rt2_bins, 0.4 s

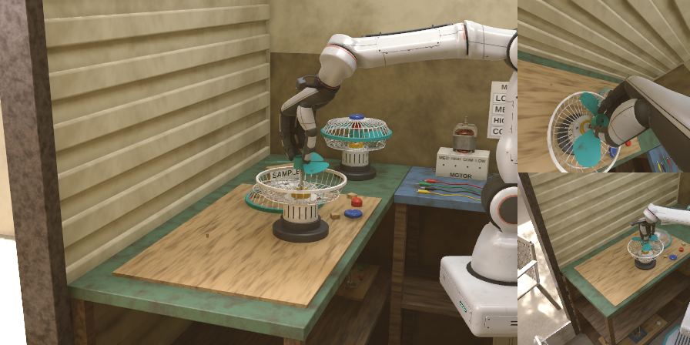R 547 -169 1077, -2 -1 -100, 58 -81 -1, 28, tips 22 40 177, 30 88 178, 6 91 178, -18 84 173, -39 87 155. Camera 665 1515 1490, -1 -96 -26, -100 1 0

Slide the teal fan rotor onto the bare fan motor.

0 128 128 133 131 128 128 230 128 128 128 128 128 128 128 128 128 128 128 128 128 128 128
